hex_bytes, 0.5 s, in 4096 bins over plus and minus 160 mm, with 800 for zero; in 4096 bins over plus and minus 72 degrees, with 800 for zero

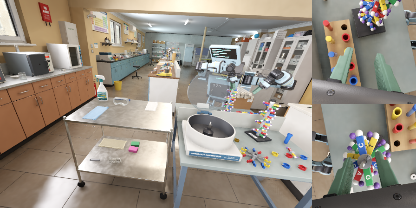R 790 326 1254, 38 93 -1, -5 1 -100, 36. L 932 327 1150, -43 87 25, 48 -1 88, 36. Base. Camera 618, 2 40 92, 100 -6 0

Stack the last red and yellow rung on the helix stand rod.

69465F56D7CB7F7879AC6800800800800800800ABD800800800
